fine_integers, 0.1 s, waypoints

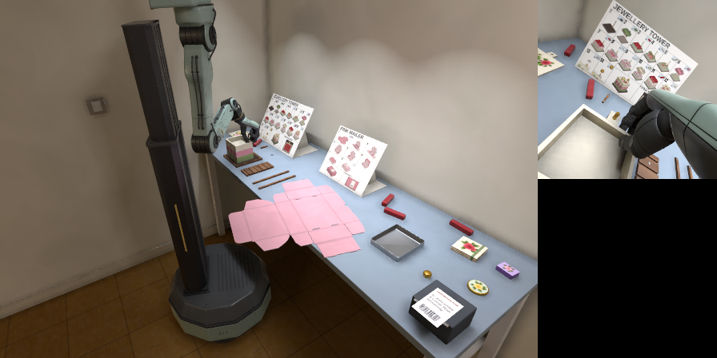R 263 309 114, -6 4 -100, 93 38 -4, 1, tips 19 46 148, 31 66 150, 9 66 149, -14 52 67. Base. Camera 149 -1343 824, 11 86 -50, 99 -15 -5
26338,30862,11376,-17140,-25466,54,145,1915,4576,14808,3075,6631,14958,861,6631,14908,-1364,5210,6725,0,0,0

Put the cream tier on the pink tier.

26330,30843,11429,-17132,-25445,216,0,1924,4467,14809,3088,6739,14955,854,6734,14910,-1363,5218,6726,0,0,1
